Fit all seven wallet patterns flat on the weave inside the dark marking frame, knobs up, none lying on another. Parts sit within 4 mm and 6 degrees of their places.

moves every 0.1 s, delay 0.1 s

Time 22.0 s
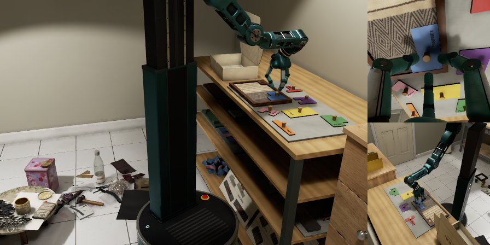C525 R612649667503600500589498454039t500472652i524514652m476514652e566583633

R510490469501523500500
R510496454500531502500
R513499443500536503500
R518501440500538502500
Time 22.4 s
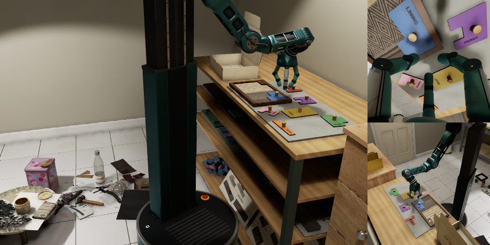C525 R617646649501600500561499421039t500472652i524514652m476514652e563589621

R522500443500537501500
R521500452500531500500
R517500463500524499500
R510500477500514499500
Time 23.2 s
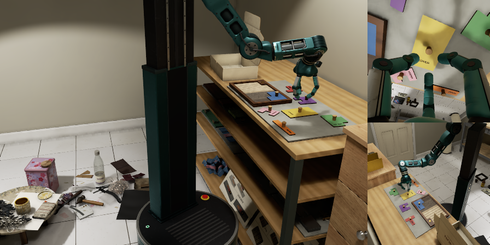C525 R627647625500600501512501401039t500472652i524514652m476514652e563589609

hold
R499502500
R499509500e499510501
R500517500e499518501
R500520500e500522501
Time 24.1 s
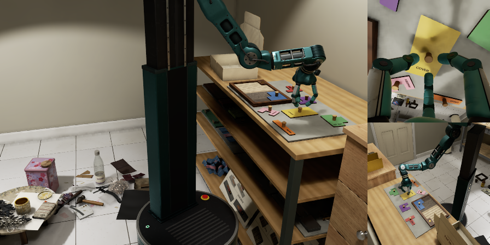C525 R627656625500600500513501401039t500472652i524514652m476514652e563599609

hold
hold
R500508500t500501500i499499500m501499500
R501515500t500506500i494497500m506496500
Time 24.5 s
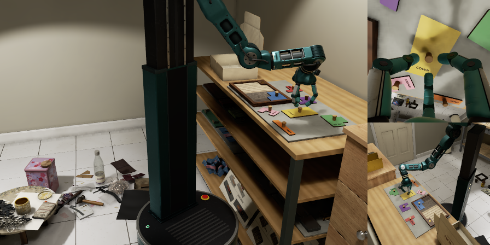C525 R627657625500600500513501401039t500472652i524514652m476514652e563599609

R501518500t500511500i490494500m510494500
R500516500t500511500i490494500m511494500
R499510500t500511500i491495500m510494500
Rt500505498i493496497m507496497
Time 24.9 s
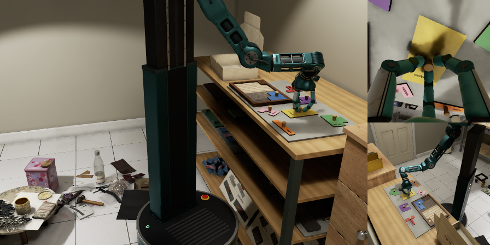C525 R627664625500600500513500401014t500485652i513508653m487508653e564598609

Rt500501500i498499500m501499499
Rt500504498i494496497m507496496
R500500500t500511495i487492492m514492492
Rt500517491i479488486m522487486
R500496500t500517491i479488486m522487486
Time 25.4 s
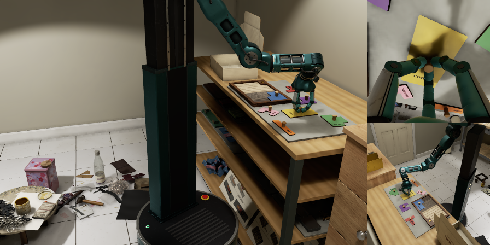C525 R627664625500600500513500401009t500487652i511506652m489506652e564599609

R500491500m521488486
R500486500t500516492i481489487m520488487
R500484500t500515492
R500485500i482489488m519489488
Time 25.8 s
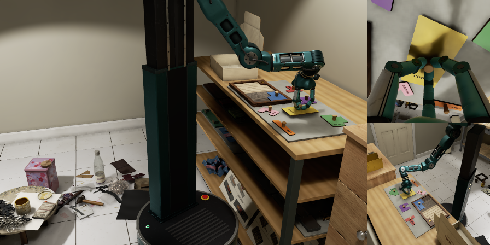C525 R627659625500600500513501401008t500487652i510506652m489506652e563599609

R500489500t500514492
R500494500i483490489
hold
Rt500514493m518489489
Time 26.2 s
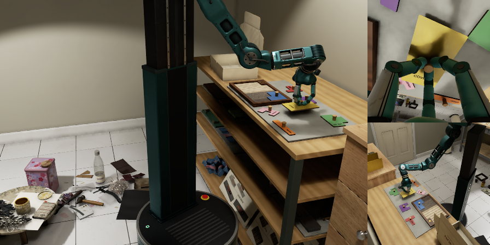C525 R627656625500600500513500401008t500487651i510506652m489506652e563599609

hold
R500499500
R499495502m518489489
R497491506i484490490m517489489
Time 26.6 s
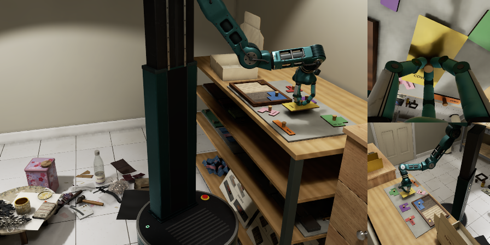C525 R627655625500600500513500401008t500487652i510506652m489506652e563599609

R491488517i484490490m517489489
R485488529499500500500t500513493i484490490m517489489
R479492542
R474496551i484490490m516489489
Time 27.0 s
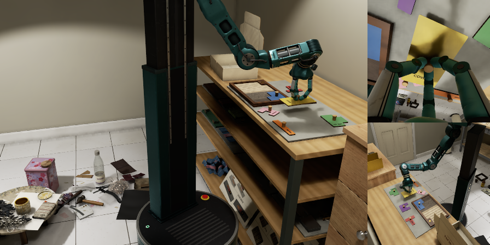C525 R622651634500600499513500401008t500487652i510506652m489506652e558602614

R471499555
R471500556
R471500557500500501500
R471500557
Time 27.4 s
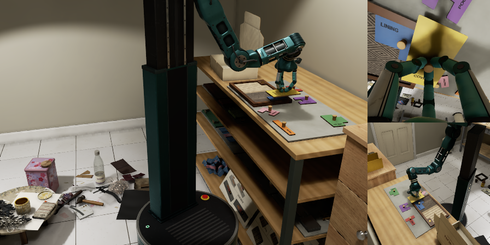C525 R610650658500600499513499401008t500487652i510506652m489506652e550606623

R472503555i485490490m516489490
R473506553
R477511545
R482515535i485490490m516489490
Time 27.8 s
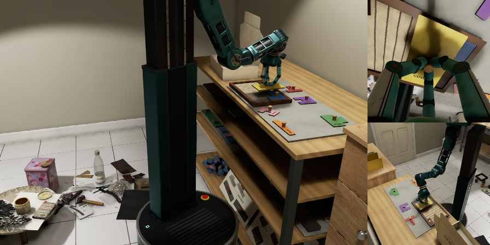C525 R598652681499600498513499401008t500487652i511506652m489506652e546606631

R489515521500501500500i485490490m516489489
R495512510i485490490m516489489
R499506503501500500500i485490490m516489490
R499502500i485490490m516489490
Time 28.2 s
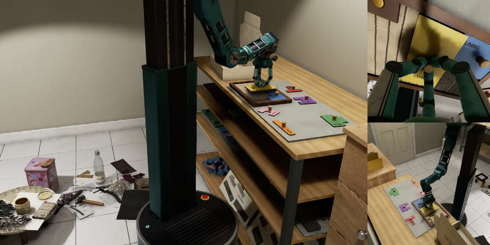C525 R594658689499600498512498401008t500487652i511506652m489506652e544606634

Ri485490490m516489490
Ri485490490m516489490
Ri485490490m516489490
R501501500i485490490m516489490
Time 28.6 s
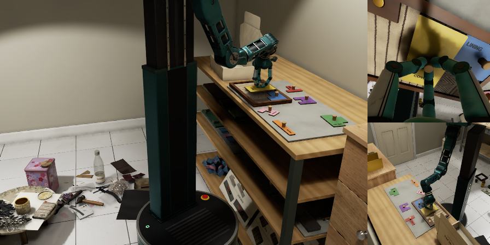C525 R594658689499600499512499401008t500487652i511506652m489506652e544606633

R501502500500500501500i485490490m516489489
R501503500i485490490m516489489
R500504500i485490490m516489490
R500504500i485490490m516489490
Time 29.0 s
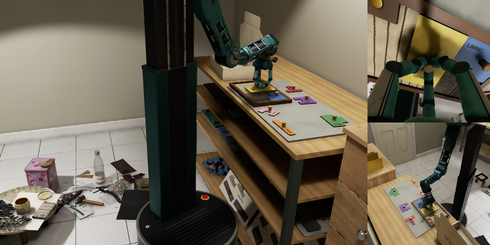C525 R595659689498600499512499401008t500487652i511506652m489506652e545606634

R499503500i485490490m516489490
R500502500i485490490m516489490
R501502500500501500500i485490490m516489490
Ri485490491m516489490
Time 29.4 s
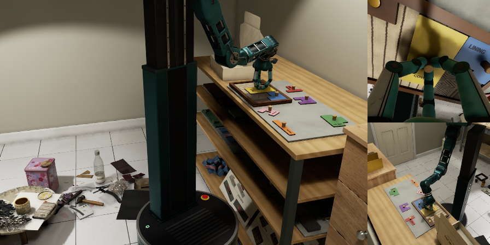C525 R595661689498600499511499401008t500487652i511506652m489506652e545606634

Ri485490491m516489490
Ri485490491m516489490
Ri485490490m515489490
Rt500510495i489492493m512491493
Rt500503499i496497498m504497498
R499501500t500499500i501500500m499500500
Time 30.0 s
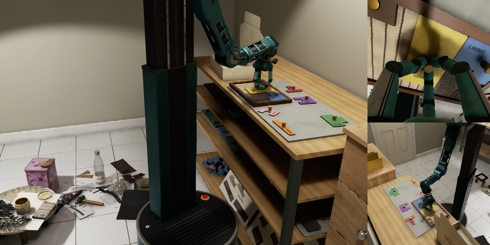C525 R595661689498600499511499401009t500487652i511506652m489506652e545606634

Rt500499500
Rt500498500i501501500m499501500
R500501500t500498500i502501500m498501500
R500500500t500494500i505503500m494503500
R500495500t500488500i512507500m490506500
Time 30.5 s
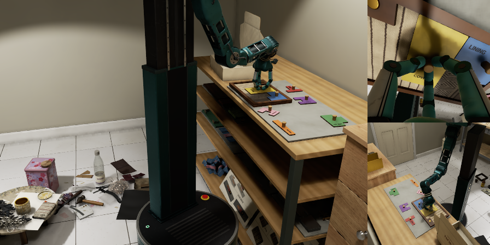C525 R595661689498600499511499401017t500483652i514508652m486508653e545606634

R500489500t500488500i512507500m490506500
R500483500t500493500i507504500
R502479499t500498500
R508480497500503500500
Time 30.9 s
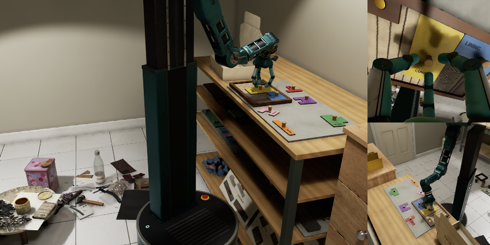C525 R595654689498600499511499401039t500472652i524514652m476514653e545605634

R516484493500507500500
R531491485500514499500
R546497478500520499500
R556500471500525499500
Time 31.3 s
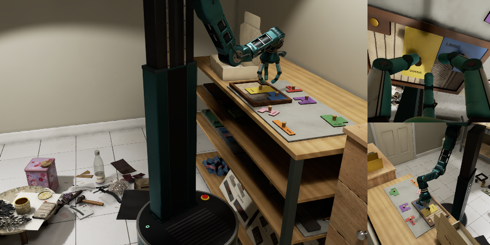C525 R607650683498600499492499400040t500472652i524514652m476514653e551603633

R562500467500528499500
R563500465500528499500
R559501465500527498500
R549507470500523498500
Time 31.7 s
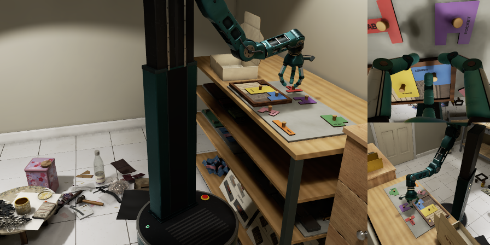C525 R633650669499600500453499412040t500472652i524514652m476514653e564595630

R538512476500517499500
R523513485500511499500
R511511493500506498500
R504507497
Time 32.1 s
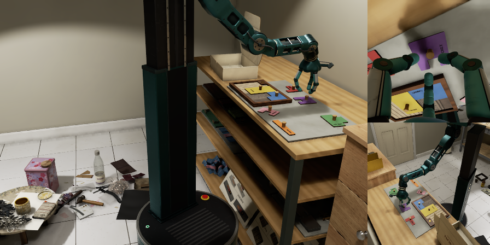C525 R645655662499600500437500422040t500472652i524514652m476514653e571590628

hold
hold
R499500501
R499501501t500502500i498499500m503498500
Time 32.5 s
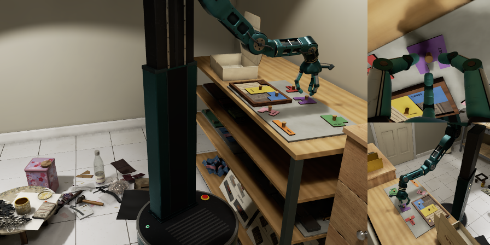C525 R645656661500600500437500422040t500472652i524514652m476514653e571590628

R500508500t500508500i493496500m508496500
R501514500t500511500i490494500m511494500
R500517500t500512500i490494500m511494500
R500516500t500504500i497498500m503499499
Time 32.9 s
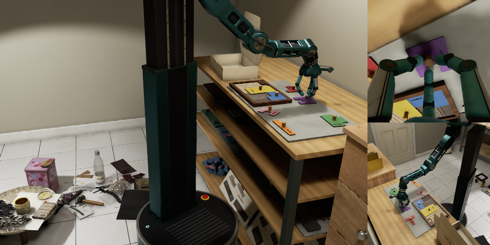C525 R645661661500600500437500422018t500483652i515509653m485509653e572589629

R500510500t500506497i491495496m509495495
Rt500512493i483490490m517490489
Rt500519490i476486484m525486484
Rt500519490i476486483m524486484
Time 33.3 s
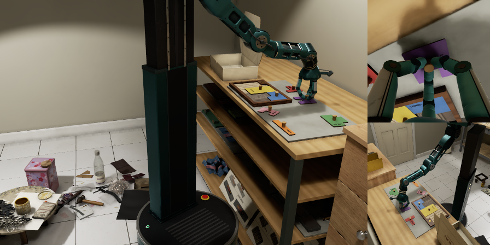C525 R645664661500600500437500422008t500487650i511506651m490506650e573588629

Rm524486483
Ri476486482
R500496500
R500492500
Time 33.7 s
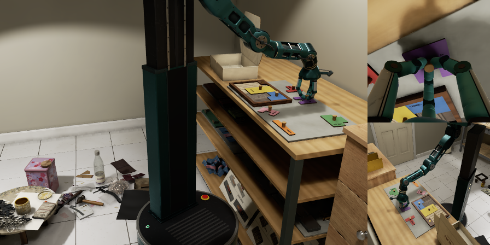C525 R645663661500600500437500422008t500488651i511506651m490506651e573588629

R500487500
R499483500
R500484500
R500489499
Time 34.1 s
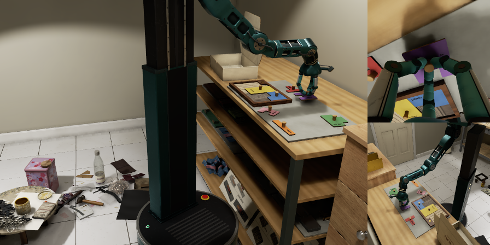C525 R645657661501600500437501422008t500488651i511506651m490506651e571590628

hold
R500498500
hold
hold
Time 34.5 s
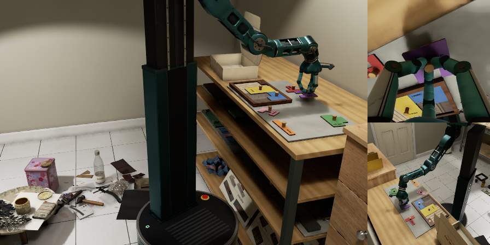C525 R645656661500600500437500422008t500488651i511506651m490506651e571590628

R500496499499498499500
R502490497497496498500
R505483493493490493500
R508478489489484488500
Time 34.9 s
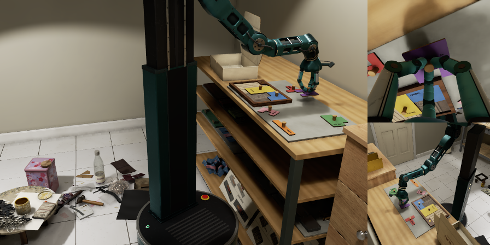C525 R646651660506600495443499418008t500488651i511506651m490506651e570591628

R507481485483476486500
R503486481477469486500
R498492480474464489500
R492496482473462493500
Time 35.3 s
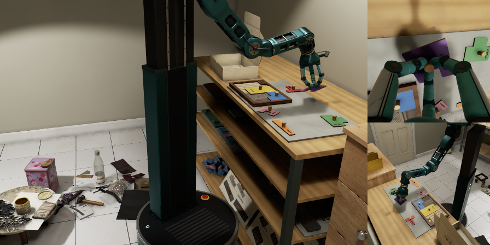C525 R649645652532591474481479404008t500488651i511506651m490506651e565595628

R490495485473461496500
R489492489474461498500
R487492494475460501500
R485494498476459503500
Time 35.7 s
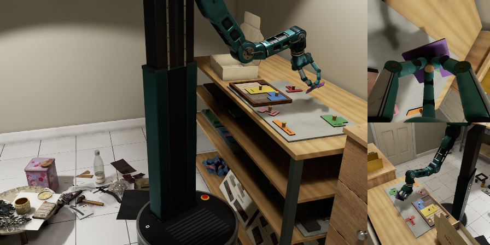C525 R644642647554578467533445424008t500488651i511506651m490506651e559600628

R483496502478458504500
R482498506480458504500
R482499511482457503500
R483500516484456503500
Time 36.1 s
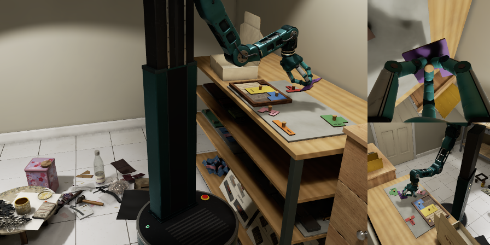C525 R637640649567572483569431477008t500488651i511506651m490506651e552603628

R483501520486455502500
R483501523487455500500
R483502525487455498500
R482503526487455497500
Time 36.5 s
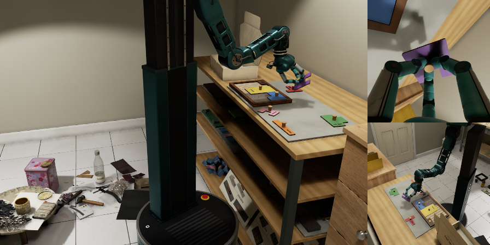C525 R630641660567572515564433538008t500488651i511506651m490506651e546606628

R481504525487455496500
R479505523486455496500
R477505519485455496500
R475506515483456496500
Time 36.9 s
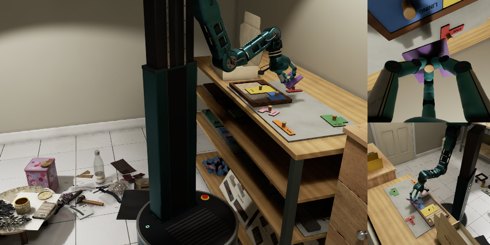C525 R620643670552575541519443580008t500488651i511506651m490506651e540609627

R474504509481457496500
R473500505479457496500
R471500497477459498500
R470503490475461501500
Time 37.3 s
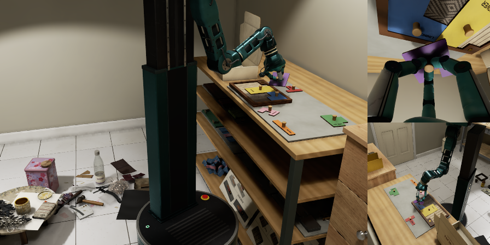C525 R608644672529586541462471588008t500488651i511506651m490506651e535611627

R467509481473463505500
R466515475472466508500
R469522474475473509500
R474526477480480508500
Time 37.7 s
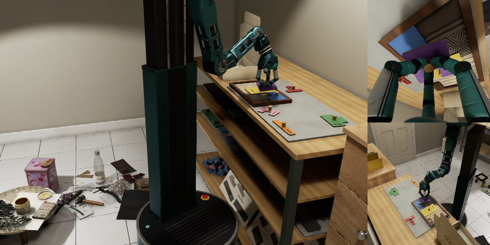C525 R594651662505599513425495566008t500488651i511506651m490506651e530612625

R483523485487488506500
R492516492494495504500
R497508497498498502500i477485483m525487482
hold
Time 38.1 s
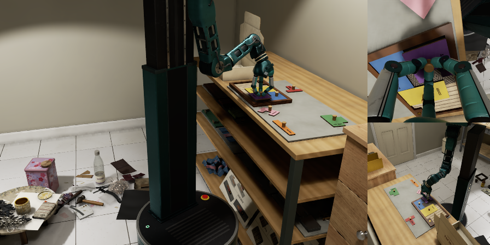C525 R589658657498600501418498557008t500488651i511506651m490506651e527613623

hold
R500500500
hold
R500501500
R501503500499500500500
R501504500
R500504500
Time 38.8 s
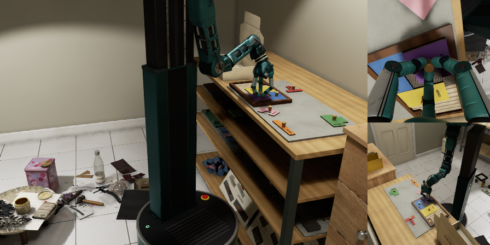C525 R589659657498600500418498557008t500488651i511506651m490506651e528613624

R500504500i477485483m525487482
R500504500i477485483m525487482
R500503500i477485483m525487482
R500501499i477485483m525487482
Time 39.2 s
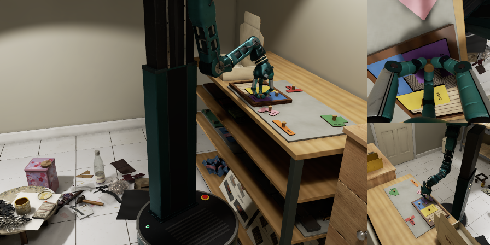C525 R589661657498600500418498557008t500488651i511506651m490506651e527613624

Ri477485483m525487482
Ri477485483m525487482
R499500500i477485483m525487482
Ri477485483m525487482
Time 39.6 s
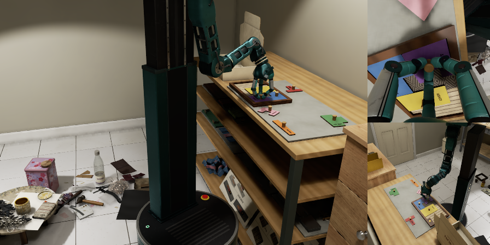C525 R589661657498600500418498557008t500488651i511506651m490506651e527613623

R500500500i477485483m525487482
Ri477485483m525487482
Rt500509495i488492492m513493492
R500501500t500499500i499500500m501500500
Ri501500500m499500500
Rt500499500i501501500m499501500
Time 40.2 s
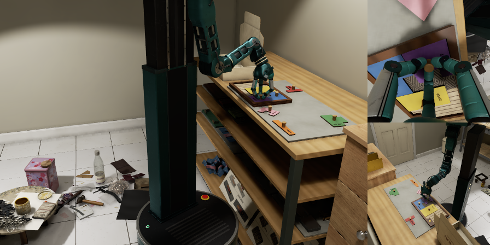C525 R589661657498600500418498557011t500486651i513507652m489506651e527613623

Rt500499500i501501500m499501500
Rt500498500i502501500m498501500
R500498500t500490500i508505500m490506500
R500493500t500488501i510506501m489507501
R500486500
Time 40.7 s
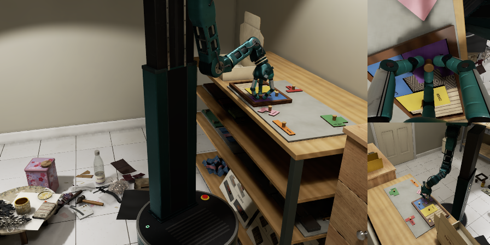C525 R589660657498600500418498557029t500477651i520511652m481511651e527613623

R500480499500501500500m495503501
R501479494500504500500
R504482486500508500500
R507488474500517499500t500499500
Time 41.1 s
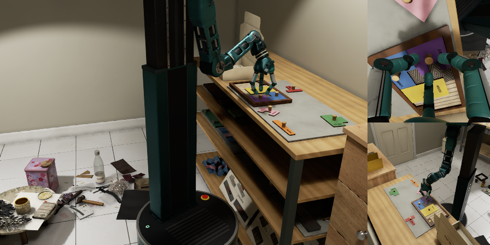C525 R589652654498600500421499561038t500473652i524514652m476514652e529613624

R510495459499527499500
R510503451499532500500
R509510452500532500500
R506513463500526499500
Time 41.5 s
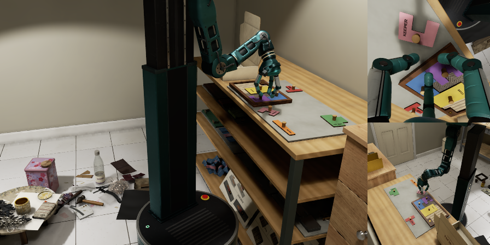C525 R594652635499600501454499589039t500472652i524514652m476514652e530613620

R503513478499516499500
R501509490499508500500
R501504497499503500500
hold
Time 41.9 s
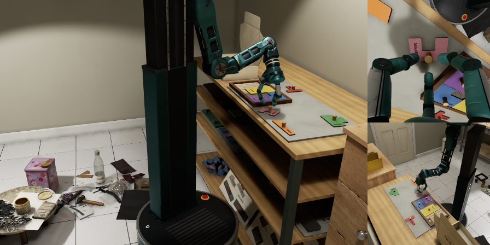C525 R594656629500600500469499595039t500472652i524514652m476514652e531613619

R500500501
hold
R500504500t500505500i495497500m505497500
R500511500t500510500i490494500m509495500
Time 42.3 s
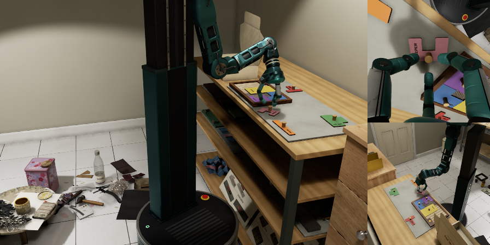C525 R595657629500600500469500595037t500473652i523513653m477513652e531613619

R500516499t500511500i490494500m510494500
R500517499t500511500i490494500m510494500
R499514500t500504500i495497500m505497500
Rt500500499i498499499m501499499
